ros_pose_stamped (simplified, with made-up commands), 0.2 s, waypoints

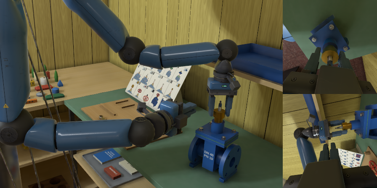R 521 -16 1091, 68 73 0, 0 0 -100, 7. L 645 118 1020, 0 0 -100, 100 3 0, 48. Base. Camera 373 -938 1497, 0 93 -37, 100 1 2
right_pose: {position: {x: 0.5209, y: -0.0158, z: 1.0913}, orientation: {x: -0.658, y: 0.257, z: -0.260, w: 0.658}}
right_gripper: {position: 0.0070}
left_pose: {position: {x: 0.6449, y: 0.1178, z: 1.0205}, orientation: {x: 0.695, y: 0.719, z: 0.000, w: 0.000}}
left_gripper: {position: 0.0483}
base: {forward: 0.0000, left: 0.0000, turn_left: 0.000}

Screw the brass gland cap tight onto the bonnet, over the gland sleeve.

right_pose: {position: {x: 0.5207, y: -0.0157, z: 1.0911}, orientation: {x: -0.658, y: 0.257, z: -0.260, w: 0.658}}
right_gripper: {position: 0.0085}
left_pose: {position: {x: 0.6447, y: 0.1178, z: 1.0203}, orientation: {x: 0.502, y: 0.865, z: 0.000, w: 0.000}}
base: {forward: -0.0001, left: 0.0001, turn_left: -0.001}
